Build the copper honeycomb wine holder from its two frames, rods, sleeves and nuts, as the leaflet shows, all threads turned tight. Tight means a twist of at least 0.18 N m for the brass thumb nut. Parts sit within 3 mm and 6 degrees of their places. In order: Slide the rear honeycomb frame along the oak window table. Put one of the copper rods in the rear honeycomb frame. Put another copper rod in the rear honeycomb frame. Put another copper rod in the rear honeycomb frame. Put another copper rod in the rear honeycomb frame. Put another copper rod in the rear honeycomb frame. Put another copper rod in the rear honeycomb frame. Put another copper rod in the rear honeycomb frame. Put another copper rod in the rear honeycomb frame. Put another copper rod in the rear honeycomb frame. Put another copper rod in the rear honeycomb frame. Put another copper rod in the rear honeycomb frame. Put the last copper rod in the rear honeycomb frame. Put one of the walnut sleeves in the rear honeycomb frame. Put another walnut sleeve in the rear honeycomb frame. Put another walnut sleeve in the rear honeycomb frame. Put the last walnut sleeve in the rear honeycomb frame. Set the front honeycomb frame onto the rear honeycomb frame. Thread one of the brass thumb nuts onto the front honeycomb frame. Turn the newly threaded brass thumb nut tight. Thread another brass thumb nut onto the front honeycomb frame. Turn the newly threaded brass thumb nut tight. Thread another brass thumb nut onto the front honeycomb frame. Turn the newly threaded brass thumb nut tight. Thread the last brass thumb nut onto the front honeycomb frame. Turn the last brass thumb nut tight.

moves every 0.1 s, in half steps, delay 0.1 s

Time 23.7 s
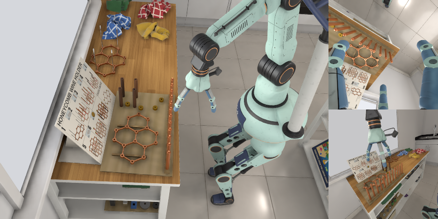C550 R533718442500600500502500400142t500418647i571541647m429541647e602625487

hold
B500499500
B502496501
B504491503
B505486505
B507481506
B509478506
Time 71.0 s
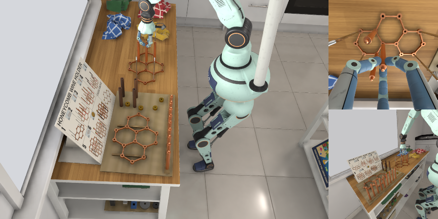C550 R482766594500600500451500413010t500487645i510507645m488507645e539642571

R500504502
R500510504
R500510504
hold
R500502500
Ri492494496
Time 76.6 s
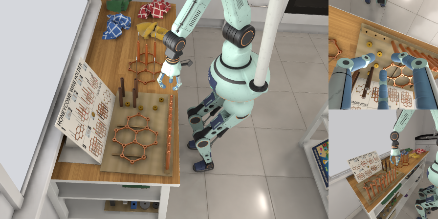C550 R514758500500600501482501402040t500472647i524514647m476514646e560631539

R513512459
R506516481498500500500
hold
R500504498
R500500500
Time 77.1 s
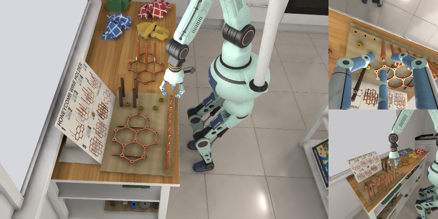C550 R516760495500600500482500402040t500472647i524514647m476514646e558633535

hold
R500504500t500506500i494497500m504497501
R498528500t500512500i489494500m510494501
R498548500t500512500i489494500m510494500
R498540500t500506500i495497499m506497499
R500522500t500505498i493496497m507496497
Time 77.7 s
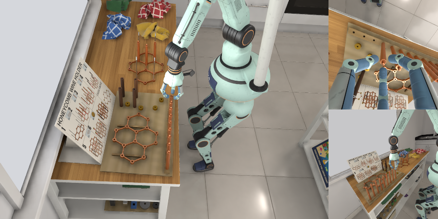C550 R516767495500600500482500402019t500484647i515509647m484509647e554636532

Rt500503500i497498500m504498500
R500502500t500503499i496498499m504498499
Rt500505498i493496497m507496497
Rt500508495i489494493m511494493
Rt500508496
hold
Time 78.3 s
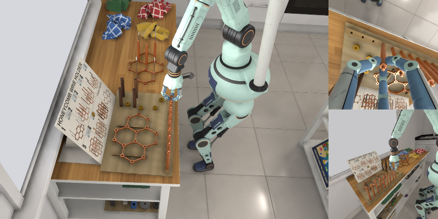C550 R516769495500600500482500402010t500487645i511506645m488507646e553636531

Rt500507497m509495495
hold
Ri491495495
R500498500
R500484500
R500468504
R494454517
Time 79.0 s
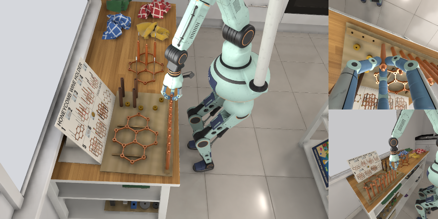C550 R516765495500600500482500402010t500487646i511506645m488507646e555635533

R485448537
R477446560500502500500
R469446575500506500500
R466448582502508500500
R465450584502508500500
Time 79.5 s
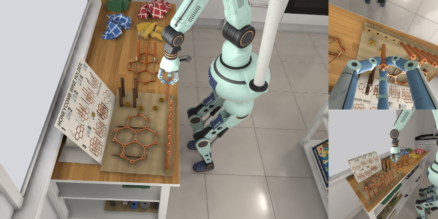C550 R509751511500600500479499402010t500487646i511506645m488507646e563628545

R465450586502508500500
R463450586502508498500
R463452586502508498500
R463452586502510500500
R465452586502510500500
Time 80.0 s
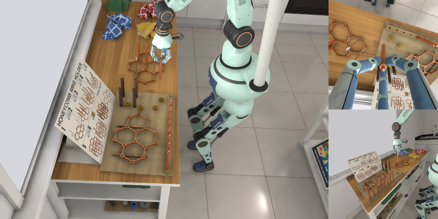C550 R500737535500600499471500404010t500487646i511506645m488507646e570626553

R465452586502508500500
R463452586502508500500
R463454586502508500500
R463458588502508500500
R463468592502510500500
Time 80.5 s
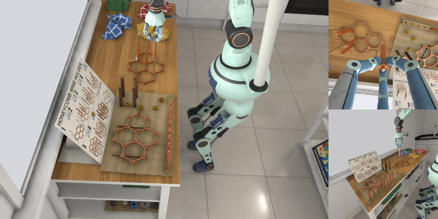C550 R491724559500600499464499407010t500487646i511506645m488507646e570626556

R463492592502510500500
R463518586502508500500
R469552569502508500500
R480582548502508500500
R489598527502508500500
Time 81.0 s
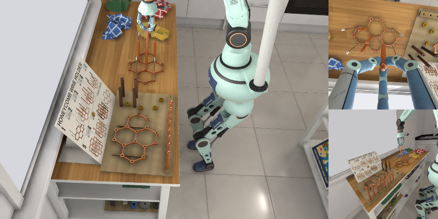C550 R483733579501600499456500410010t500487646i511506645m488507646e557630561

R495604511502508500500
R498602502502508502500
R500594498502508502500
R502580498
R502564500
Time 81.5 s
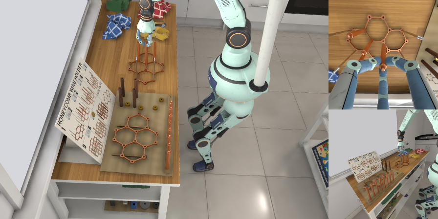C550 R482759581501600500450501413010t500487646i511506645m488507646e544637564

R500544500
R500530498
R500514498
hold
hold
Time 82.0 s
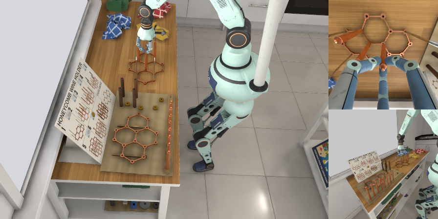C550 R482766581500600500451500413010t500487646i511506645m488507646e540640565

R500506502
R498510502502500498500
R498510500
hold
R502502500
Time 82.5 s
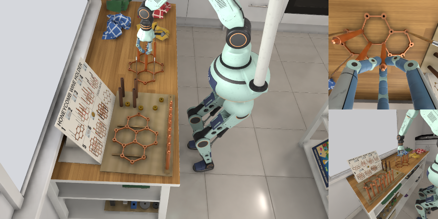C550 R482768581501600501451502413010t500487646i511506645m488507646e539641565

hold
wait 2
R498500500
R498502500
hold
R500504500
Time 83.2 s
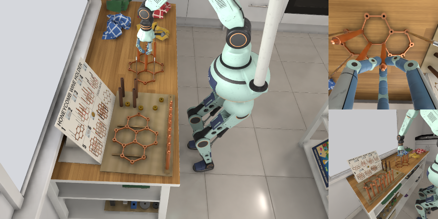C550 R482768581501600501451502413010t500487646i511506645m488507646e538642565

R500506500
R500508500
R500508500
R500510500
R500508500
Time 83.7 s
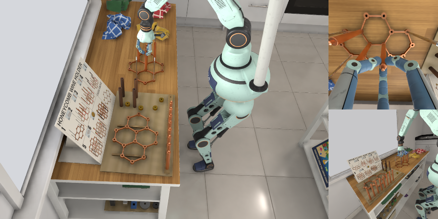C550 R482770581501600501451502413010t500487646i511506645m488507646e537643565

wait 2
Rt500503499i495497498m505497498
R500500500t500501500i499500500m501500500
Rt500498500i502501500m498501500
R500496500t500496500i504502500m496502500
R500480500t500489500i510506500m491505500
R502460498t500487500i512507500m489506500
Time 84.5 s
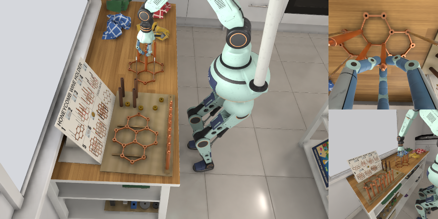C550 R482770581501600501451502413017t500484646i514508646m485508646e538642565

R506444485i509505501m492505501
R512436465500498498500
R524446438500494498500
R530460417500490500500
R534476407498488500500
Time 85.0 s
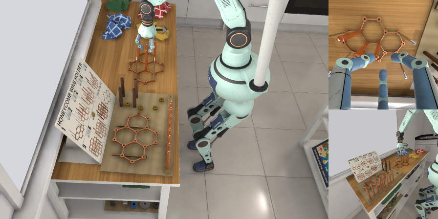C550 R485756571501600502453502412039t500472646i524514647m476514647e550634559

R536488402498490500500
R536498402498490500500
R534504401498490500500t500500501
R536508402498490500500
R536508402498488500500
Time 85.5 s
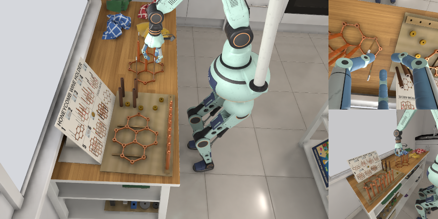C550 R495754544500600502462502407040t500472647i524514647m476514647e557630551

R536506402498488500500
R536506400498490500500
R536508400498490500500
R536508400498490498500
R536508400496488498500
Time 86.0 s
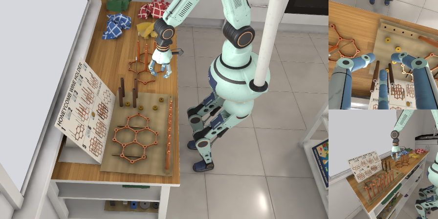C550 R504756517500600502472502404039t500472647i524514647m476514647e558631543

R534508401496488500500
R534508405498490500500
R531508409498490500500
R528510423
R521508440498496500500
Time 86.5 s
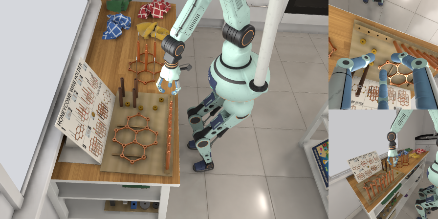C550 R513757492500600501481501402039t500472647i524514647m476514647e557634533

R513512463
R506514483
R503510494
R500504498
hold
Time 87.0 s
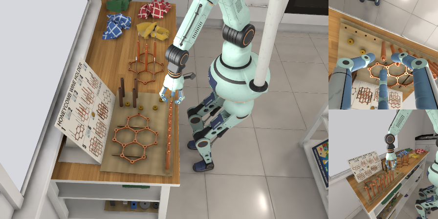C550 R516760485500600501482501402039t500472647i524514647m476514647e556635530

hold
R500526500t500507500i495497500m505497500
R498550500t500513500i489494500m511494500
R498544500t500513500m511494500
R500524500t500503499i497499499m503498499
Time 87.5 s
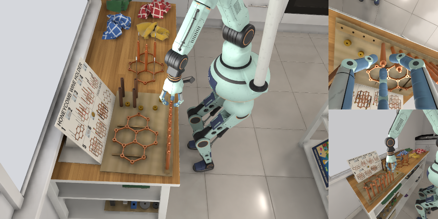C550 R515768484500600501482501402020t500483647i516509647m484509647e553638526

Rt500506498i493496497m507496497
R500502502t500503499i498499499m502498499
Rt500506498i494496498m507496498
Rt500508497i491495496m509495496
Rt500508496i489494494m511494494
hold
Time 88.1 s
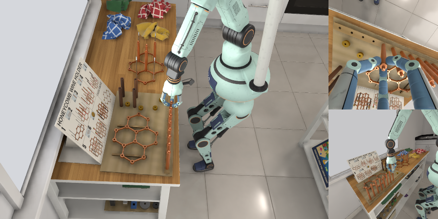C550 R515769485500600500482500402011t500487646i512507645m489507646e552639526

hold
Ri491494495
hold
R500496500
R500482500
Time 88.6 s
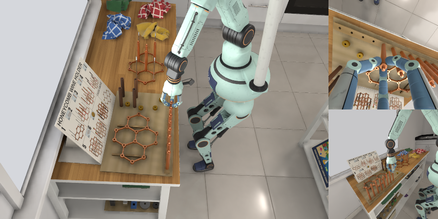C550 R515769485500600500482500402010t500487646i512507645m489507645e552639526

R500468502
R492456517
R479450538
R468450561500502500500
R460452576500506500500
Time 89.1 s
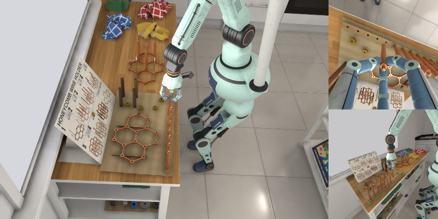C550 R512758490500600500482500402010t500487646i512507645m489507645e557633535

R456452583500508500500
R456454583500508498500i490495495
R455454585502508498500
R453456585502508500500
R453458585502508500500
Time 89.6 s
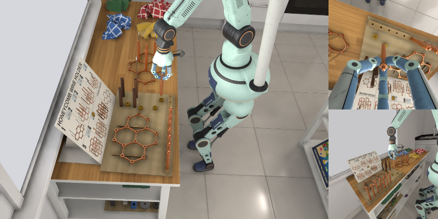C550 R501745513501600499475500403010t500487646i512507645m489507645e562629546

R455456587502510500500
R455456587502510500500
R455456585502508500500
R453456585502508500500
R453458585502508500500
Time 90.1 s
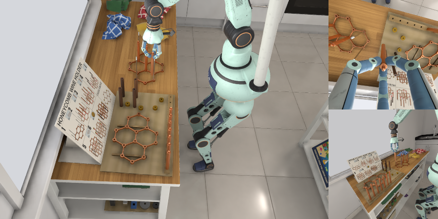C550 R489733537501600499467499406010t500487646i512507645m489507645e563628553

R453462587502508500500
R453466589502508500500
R453482589502508500500
R453504587502510500500
R459536576502510502500
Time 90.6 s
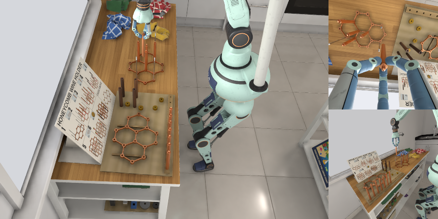C550 R476725561501600499460500408010t500487646i512507645m489507645e555631558

R466568562502508502500
R479590540502508500500
R490600519502508500500
R495602505502508502500
R498596500502506502500
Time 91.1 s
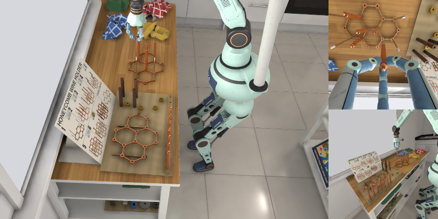C550 R470747574501600500453500412010t500487646i512507645m489507645e541639562

R502582498
R502564500
R500546500
R500530500
R500514498
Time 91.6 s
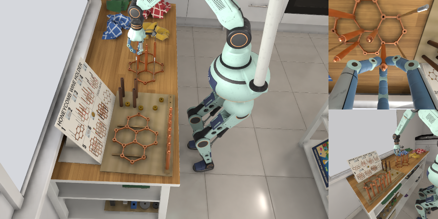C550 R470765574500600500451500413010t500487646i512507645m489507645e534645563

hold
hold
hold
R500502502
R500506504500500498500t500507497i489496495
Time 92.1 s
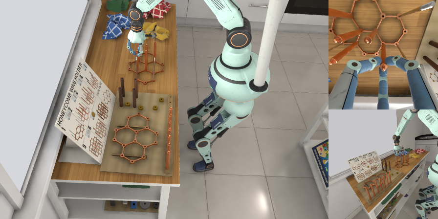C550 R470766574500600500451500413010t500487646i512507645m489507645e534645563

R500508504
R498506502
R498504500
R500504500
hold
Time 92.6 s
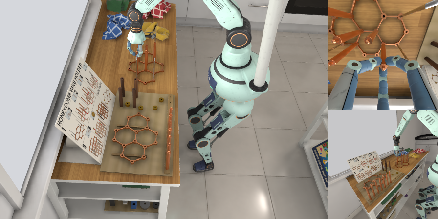C550 R469768574501600500451501413010t500487646i511507645m489507645e532646563

hold
R500500500
hold
hold
hold
R502500498
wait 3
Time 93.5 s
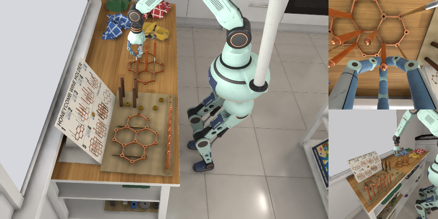C550 R470768574501600500451501413010t500487646i511507645m489507645e532646563

hold
R500502500
hold
R500502500
R500504500
R500508500i490495494m511495494
R500510500
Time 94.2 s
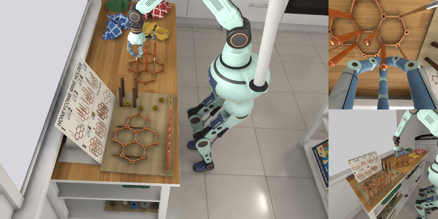C550 R470769574501600500451501413010t500487646i511507645m489507645e532647563

R502510500
R502508500
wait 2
Rt500505498i492496496m508496496
R500500500t500502499i497499499m503499499
Rt500499500i501501500m499501500
R500496500t500497500i503502500m497502500
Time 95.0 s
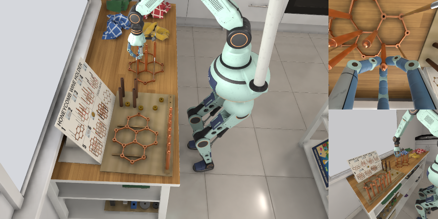C550 R470771574501600500451501413012t500487646i512508646m488507646e531647563

R500478500t500495500i504502500m496502500
R500458496t500486500i512506500m488507500
R508440483i510505501m490506501
R519436462m492504501
R530446437500494498500
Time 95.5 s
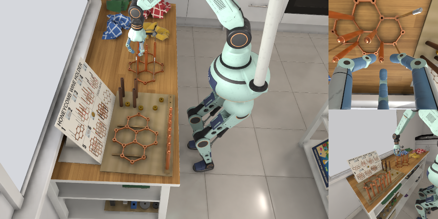C550 R472759570501600501451501413038t500473646i523513646m477514646e538641561

R539462414500490498500
R544480403498490500500
R549492399498490500500
R548500401498490500500
R549504399498488500500
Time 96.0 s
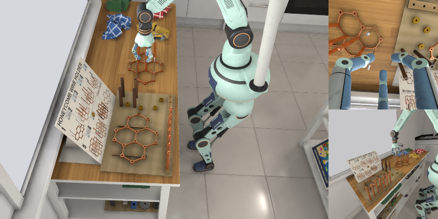C550 R484754544500600501459501409040t500472646i524514646m476514647e549634552

R547506399498488500500
R547506399500490498500
R547506399498490500500
R547508399498490500500
R547506399498490500500
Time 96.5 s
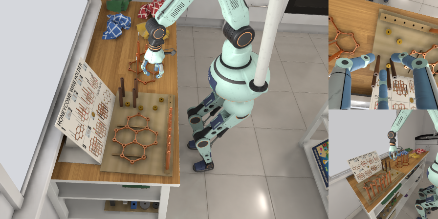C550 R496755516500600501469501405040t500472646i524514646m476514647e554633543

R547506399498490500500
R549506399498488500500
R547508399498488498500
R544508405498490498500
R541508410498490500500
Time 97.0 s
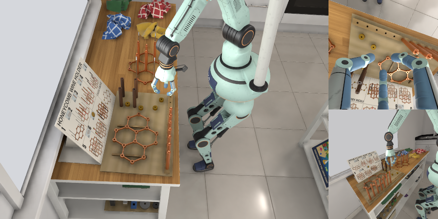C550 R509757489500600501479501402040t500472646i524514646m476514647e555635532

R536508422
R528508439498496500500
R517512462
R508514481
R503510492
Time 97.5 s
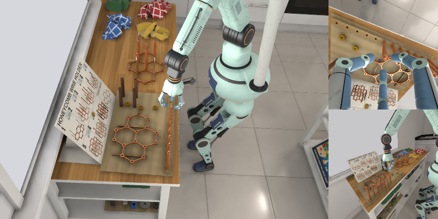C550 R515760475500600501482501402040t500472646i524514646m476514647e555638525

hold
hold
R500500502
hold
hold
R500526500t500510500i490494500m510494500
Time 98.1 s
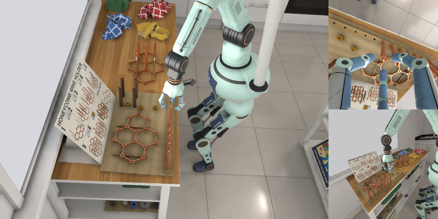C550 R515760475500600500482500402040t500472646i524514646m476514647e555638524

R498550500
R498544500t500511501i490494500m511494500
R500522500t500504501i495497500m505497500
Rt500504500i496498500m504498500
Rt500502499i497499499m503498499
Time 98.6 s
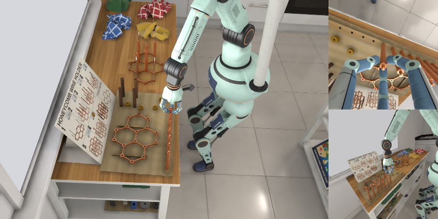C550 R515769475500600500483500402016t500483647i513508647m487507647e551642521

Rt500506497i493496496m507496496
Rt500502499i498499499m503498498
R500500500t500505498i494496497m507496496
Rt500508497i490494495m511494495
Rt500509496i489493494m512493494
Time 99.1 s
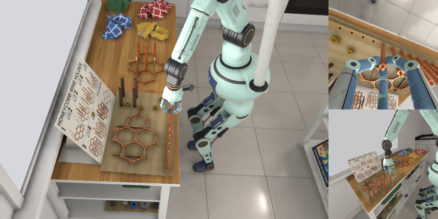C550 R515769475500600500483500402011t500485646i511506646m489506646e551642521

Ri489494494
hold
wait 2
R500498500
R500482500
R500466504
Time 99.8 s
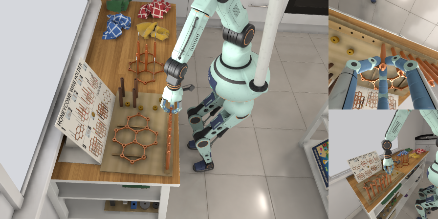C550 R515767475500600500482500402010t500486646i511506646m489506646e552641522

R495454522
R491450543
R484446569500504500500
R479446586500506500500
R478448596500506498500
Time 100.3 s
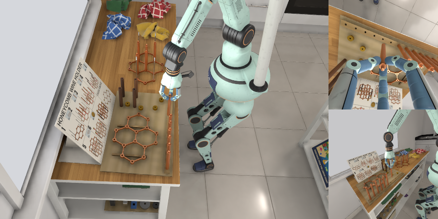C550 R512753489500600499480499402010t500486646i511506646m489506646e558633534

R480450598502508498500
R480452598502510500500
R478452598502508500500
R478452596502508500500
R476452598502508500500
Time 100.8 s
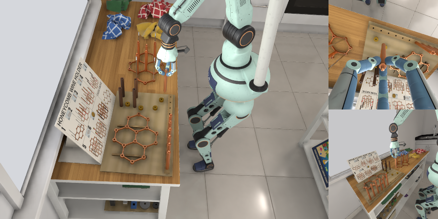C550 R506740515500600499473499404010t500486646i511506646m489506646e569626549

R478452600502508500500
R478454598502510500500
R478454596502510498500
R476452596504508499500
R476456598504508500500
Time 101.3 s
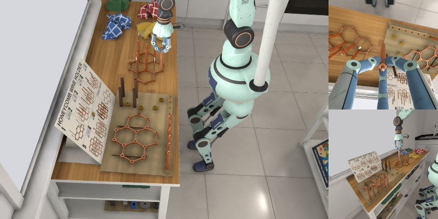C550 R501727542500600499465499406010t500486646i511506646m489506646e577624555

R475464602502508500500
R477484604502508500500
R475508602502508500500
R479544586502510500500
R484578563502510500500
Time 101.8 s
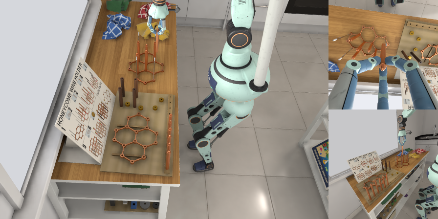C550 R495726568500600499457499409010t500486646i511506646m489506646e572625557

R489600539502508500500
R494608519502508500500
R497608506502508500500
R500602500502506500500
R500586500502504500500
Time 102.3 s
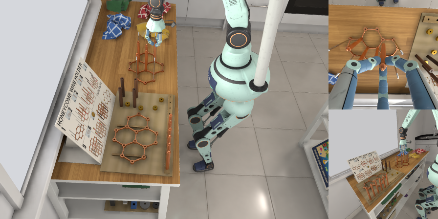C550 R494754574501600500451500413010t500486646i511506646m489506646e555631561

R500568500
R500548500
R500532500
R500514500
R502504498
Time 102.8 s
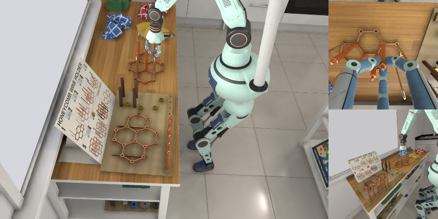C550 R494766574501600500450500413010t500486646i511506646m489506646e547635562

Ri490494495
R500500500
hold
R498504500502500502500
R496508500504500502500
